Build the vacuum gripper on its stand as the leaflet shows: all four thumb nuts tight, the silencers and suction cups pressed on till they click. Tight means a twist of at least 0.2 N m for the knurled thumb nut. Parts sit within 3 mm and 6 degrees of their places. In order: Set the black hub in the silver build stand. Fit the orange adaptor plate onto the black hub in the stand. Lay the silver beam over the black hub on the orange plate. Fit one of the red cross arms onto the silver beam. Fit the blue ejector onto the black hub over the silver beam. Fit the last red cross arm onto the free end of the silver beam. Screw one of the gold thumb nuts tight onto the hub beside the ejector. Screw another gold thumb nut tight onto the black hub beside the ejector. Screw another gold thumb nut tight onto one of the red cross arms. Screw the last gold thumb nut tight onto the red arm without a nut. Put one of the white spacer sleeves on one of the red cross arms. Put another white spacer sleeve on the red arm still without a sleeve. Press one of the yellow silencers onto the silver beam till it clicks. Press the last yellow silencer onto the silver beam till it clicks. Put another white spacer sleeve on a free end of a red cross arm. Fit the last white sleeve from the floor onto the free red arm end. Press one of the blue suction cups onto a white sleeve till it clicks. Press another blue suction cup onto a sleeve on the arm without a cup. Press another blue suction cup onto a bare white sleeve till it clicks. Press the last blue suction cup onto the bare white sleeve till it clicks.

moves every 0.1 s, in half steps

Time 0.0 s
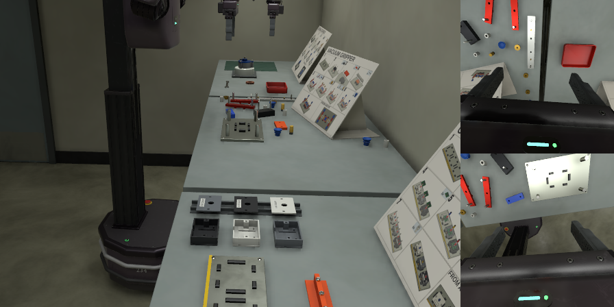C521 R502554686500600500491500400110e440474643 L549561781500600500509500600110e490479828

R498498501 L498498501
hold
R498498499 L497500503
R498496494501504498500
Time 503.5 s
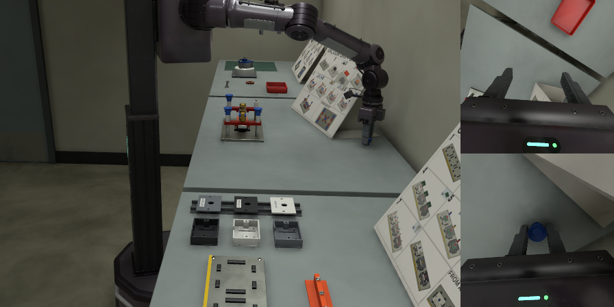C521 R620633628500600500558500582029e552532611 L547562787501600499592500540080e472485791

hold
R496500498500500500497
hold
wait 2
R494476498500500500497
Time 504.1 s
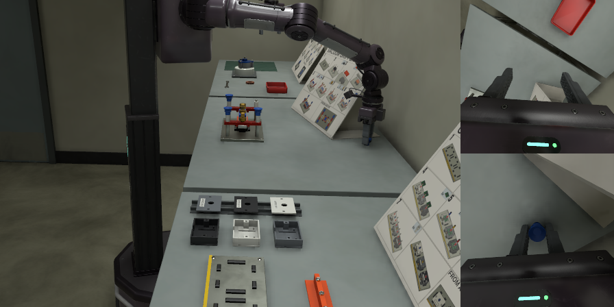C521 R620633628500600500558500582027e552532611 L547562787501600499592500540080e472485791

R494454498500500500496
R496442498500502500508
R494442500
R484450497500500500508
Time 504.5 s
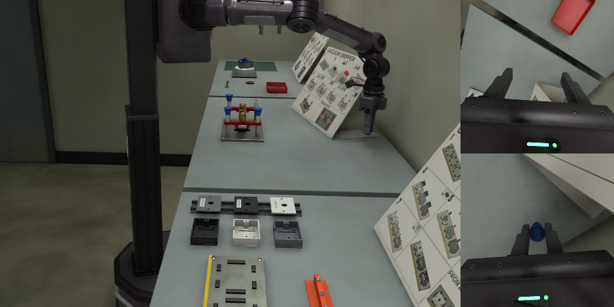C521 R620622628500600500558500581024e552525607 L547562787501600500592500540080e472485791

R466464498500498500500
R442468498
R420466505
R406472522e474472444
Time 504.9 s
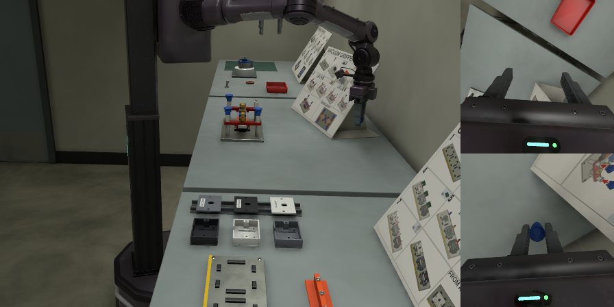C521 R608614628501600500557499582024e547518593 L547562787501600499592500540080e472485791

R403480541e482482467
R408486558500498502500
R413490566
R415492568
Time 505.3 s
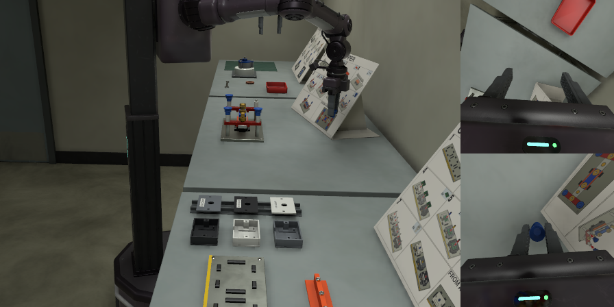C521 R588611640501600500557500582024e544515586 L547562787501600499592500540080e472485790

R413490566500498502500
R411488566
R411488564500498500500e512488527
R412486562e512470535
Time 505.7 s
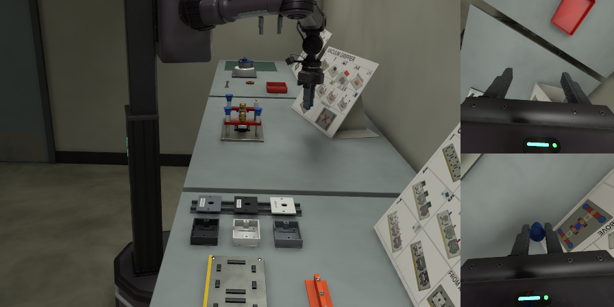C521 R569609655501600500556500583024e545514590 L547562787501600500592500540080e472485791

R412486562502498500500e513474543
R412486562e515486547
R410486560500498502500e516480559
R410488558500496502500e513472569
